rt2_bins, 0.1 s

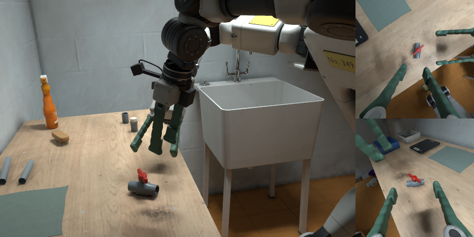R 684 -88 98, 43 71 -56, 86 -52 0, 105. L 674 46 174, 19 -20 -96, -66 -75 3, 48. Camera 768 758 483, -17 -93 -33, -98 19 -4

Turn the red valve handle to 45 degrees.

0 126 124 132 128 128 128 39 128 128 128 128 128 128 157
